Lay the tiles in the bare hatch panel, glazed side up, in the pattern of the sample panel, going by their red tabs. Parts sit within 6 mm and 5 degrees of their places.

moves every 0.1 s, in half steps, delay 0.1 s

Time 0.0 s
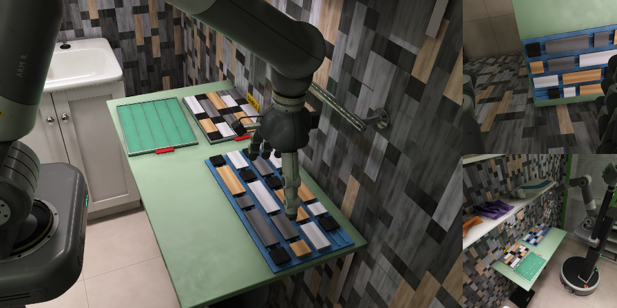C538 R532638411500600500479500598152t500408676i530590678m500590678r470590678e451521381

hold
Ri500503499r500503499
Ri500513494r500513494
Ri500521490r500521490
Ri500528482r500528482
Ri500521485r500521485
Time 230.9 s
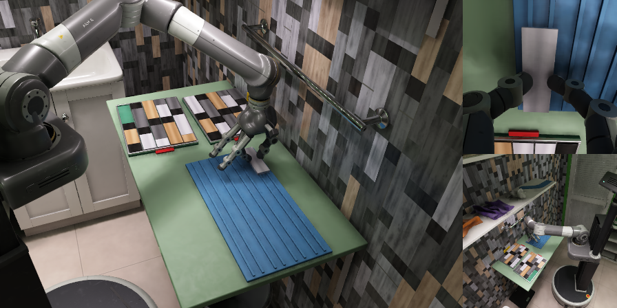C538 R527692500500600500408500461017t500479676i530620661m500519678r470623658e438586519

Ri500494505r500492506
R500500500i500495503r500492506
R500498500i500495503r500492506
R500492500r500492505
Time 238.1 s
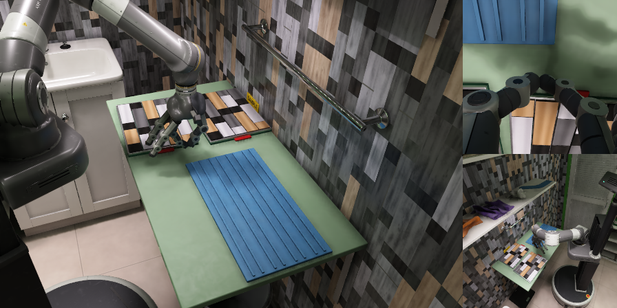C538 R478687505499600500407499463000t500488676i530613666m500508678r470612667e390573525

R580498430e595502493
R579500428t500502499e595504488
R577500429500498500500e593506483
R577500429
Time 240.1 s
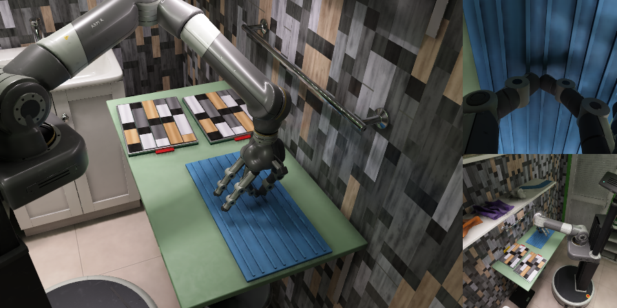C538 R529692458500600500408500461000t500488675i530613667m500508677r470611668e453580506

R498516501
R503506503
R510502505
R518502509
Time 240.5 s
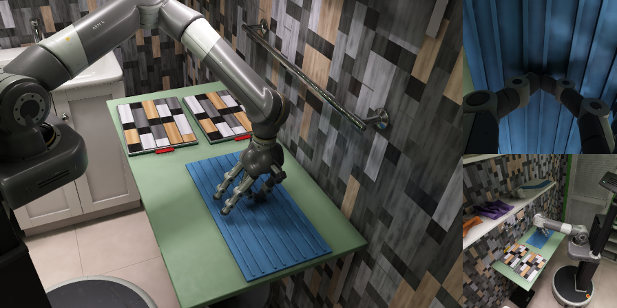C538 R529694458500600500408500461000t500488675i530613667m500508677r470611668e454582506

R525502512t500503499m500494498r500501500
R530502513t500508497i500498501m500487495r500498501
R530502513t500511495i500496503m500482492r500493504e510520499
R530502513i500493504
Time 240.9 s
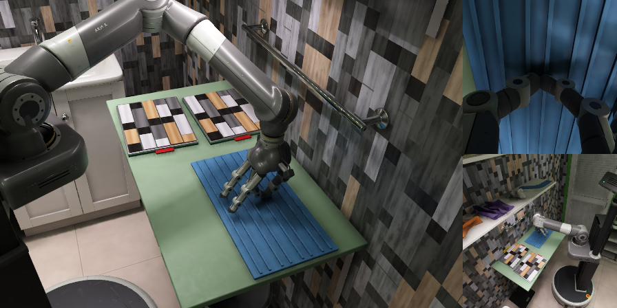C538 R534694461500600500408500461000t500489675i530611667m500508677r470610668e456584505

R527500512t500510496i500492505r500492505
R515494507r500492504
R503488501i500494503r500492504
R497490499t500511496i500495503m500482492
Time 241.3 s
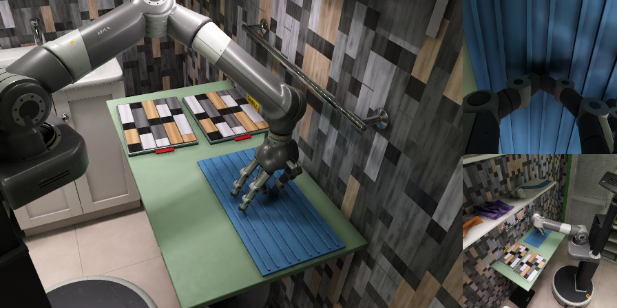C538 R539694463500600500408500461000t500490675i530604672m500507677r470600674e458587504

R497496499i500495502r500496502
Ri500496502
hold
R500498500i500496501
R500488500t500508497i500495502m500486494r500495502
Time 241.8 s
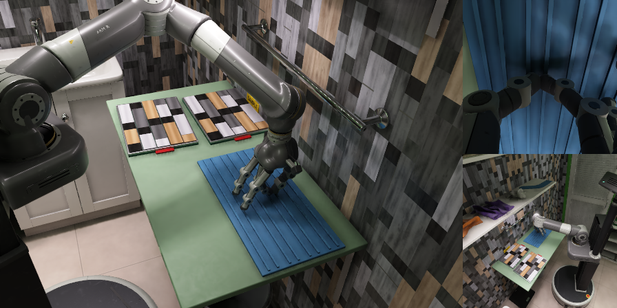C538 R538693462500600500408500461000t500490675i530598675m500507678r470595676e458586504

R500478500t500503498i500494503m500492497r500493503
R500474500t500485505i500505498m500512504r500503499
R497476499t500453508i500517491m500550507r500517491
R487474498t500429502i500529482m500570502r500529483
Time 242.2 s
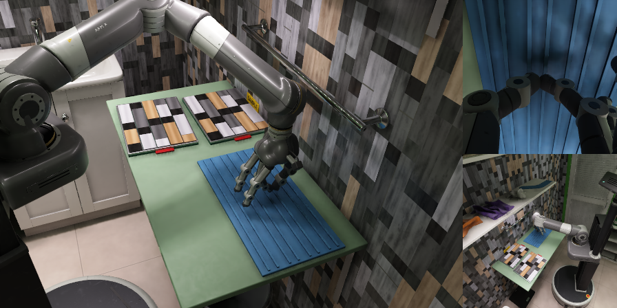C538 R538689462500600500408500461000t500488676i530593677m500508678r470591678e457583504

R475468496t500434497i500524484m500565498r500523486
R466458495t500456493i500515489m500541493r500516489
R459454493t500478494i500507494r500509492
R455448492t500490496m500507497r500506495
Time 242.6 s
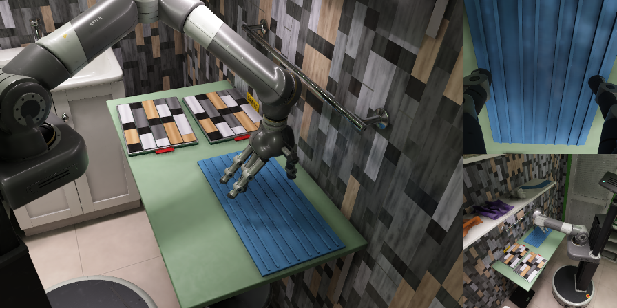C538 R533681461500600500408500460135t500421679i530621660m500579681r470619662e452577505

R451444492
R448442490i500501499
R448442490t500499499m500500499
R451442492
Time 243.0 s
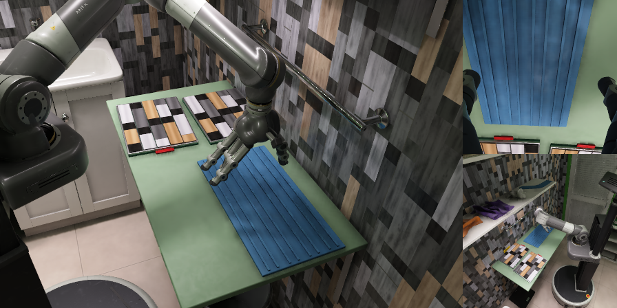C538 R523669460501600501408501460150t500412676i530623658m500586678r470625657e443565506

R451444492i500502498
R455450492
R463456492
R473468495
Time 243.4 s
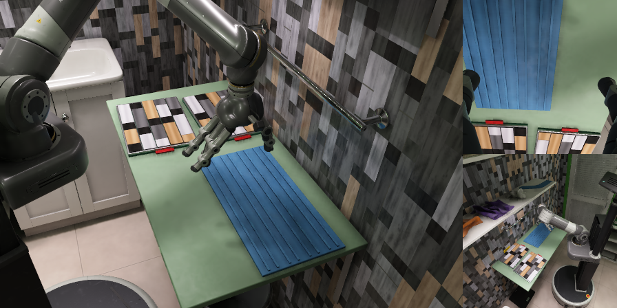C538 R512657458501600501408501461150t500412676i530623659m500586678r470625657e432555505

R482480498
R491488499
hold
hold
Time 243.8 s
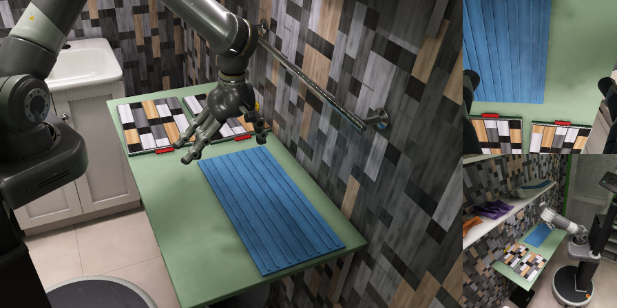C538 R507652457500600500408501460150t500412676i530623659m500586678r470625657e427551505

hold
hold
hold
hold
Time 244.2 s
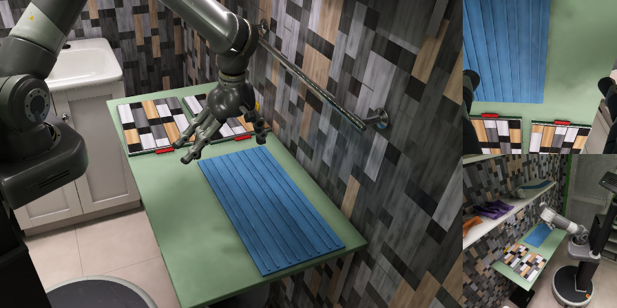C538 R507652457500600500408500461150t500412676i530623659m500586678r470625657e427551505

hold
hold
hold
hold
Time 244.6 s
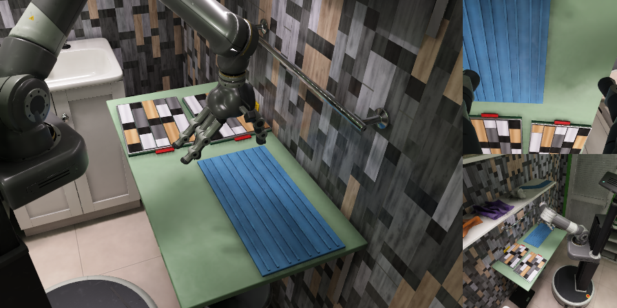C538 R507652457500600500408500461150t500412676i530623659m500586678r470625657e427551505

hold
hold
hold
hold
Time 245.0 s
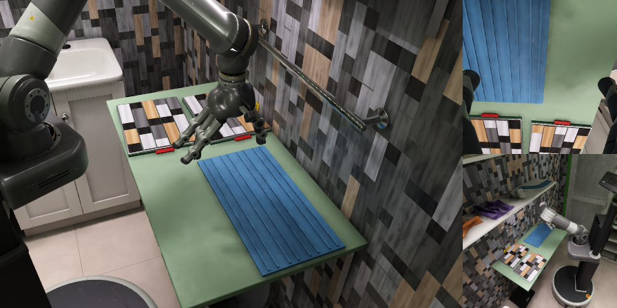C538 R507652457500600500408500461150t500412676i530623659m500586678r470625657e427551505

done
